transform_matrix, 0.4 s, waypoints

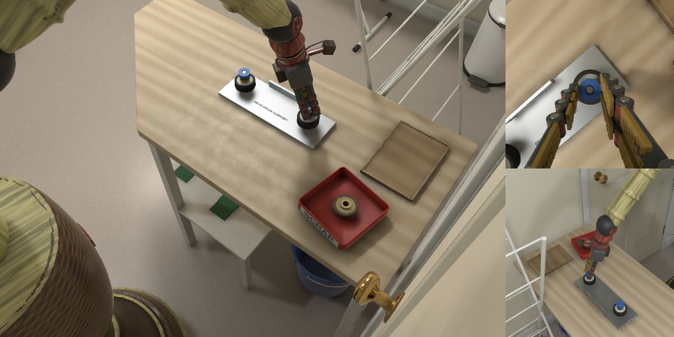R 787 -117 89, 23 -14 -96, -53 -85 0, 30. Camera 184 -571 926, 37 42 -83, 71 -70 -3
matrix: 0.817 -0.530 0.227 0.787 -0.512 -0.848 -0.139 -0.117 0.266 -0.002 -0.964 0.089; gripper: 0.030

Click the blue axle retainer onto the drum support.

matrix: 0.817 -0.530 0.226 0.787 -0.512 -0.848 -0.139 -0.116 0.265 -0.002 -0.964 0.090; gripper: 0.044
